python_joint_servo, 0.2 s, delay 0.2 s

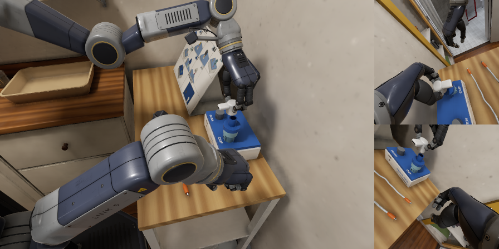R joints 0 16 4 102 7 -82 -12, 508 -192 152, 0 0 -100, 98 17 0, 14, tips 15 32 124, 23 61 125, 6 61 125, -10 40 66, -21 39 59. L joints -10 66 -3 33 38 -85 -68, 633 -13 213, 0 0 -100, -15 99 0, 23, tips 15 -28 124, 23 -66 126, 6 -65 125, -10 -43 56, -22 -42 51. Torso joints 692. Base. Camera 369 -379 549, 24 68 -69, 94 -34 -2
right.servo_j([-0.008, 0.280, 0.069, 1.786, 0.126, -1.436, -0.215])
right.gripper.move(0.014)
right.move_thumb(0.015, 0.032, 0.124)
right.move_index(0.023, 0.061, 0.125)
right.move_middle(0.006, 0.061, 0.125)
right.move_ring(-0.010, 0.040, 0.066)
right.move_little(-0.021, 0.039, 0.059)
left.servo_j([-0.178, 1.155, -0.057, 0.574, 0.656, -1.486, -1.185])
left.gripper.move(0.023)
left.move_thumb(0.015, -0.028, 0.124)
left.move_index(0.023, -0.066, 0.126)
left.move_middle(0.006, -0.065, 0.125)
left.move_ring(-0.010, -0.043, 0.056)
left.move_little(-0.022, -0.042, 0.051)
torso.move(0.692)
base.move(0.000, 0.000, 0.000)

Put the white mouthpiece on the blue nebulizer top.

right.servo_j([-0.007, 0.280, 0.069, 1.785, 0.127, -1.436, -0.216])
right.gripper.move(0.015)
right.move_middle(0.006, 0.061, 0.126)
right.move_ring(-0.010, 0.040, 0.067)
right.move_little(-0.021, 0.039, 0.060)
left.servo_j([-0.198, 1.202, -0.055, 0.460, 0.667, -1.440, -1.246])
left.gripper.move(0.008)
left.move_thumb(0.016, -0.047, 0.118)
left.move_index(0.022, -0.053, 0.121)
left.move_middle(0.006, -0.057, 0.121)
left.move_ring(-0.010, -0.044, 0.056)
left.move_little(-0.021, -0.042, 0.051)
